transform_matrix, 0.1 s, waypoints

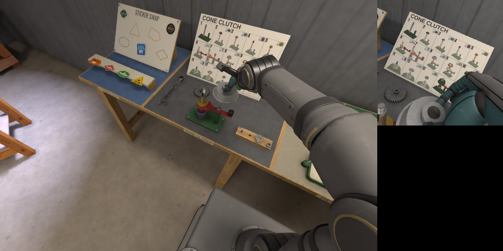R 447 295 1052, 1 42 -91, 100 -3 0, 17, tips 12 18 104, 12 59 105, 5 38 52. Base. Camera 1 195 1459, 48 28 -83, 50 -87 0
matrix: 0.023 1.000 0.011 0.447 0.909 -0.025 0.416 0.295 0.416 0.000 -0.909 1.052; gripper: 0.017; thumb: 0.012 0.018 0.104; index: 0.012 0.059 0.105; middle: 0.005 0.038 0.052
base: 0.000 0.000 0.000

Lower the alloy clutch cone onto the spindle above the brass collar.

matrix: 0.007 1.000 0.009 0.441 0.907 -0.010 0.422 0.311 0.422 0.005 -0.907 1.056; gripper: 0.002; thumb: 0.014 0.035 0.100; index: 0.015 0.042 0.100
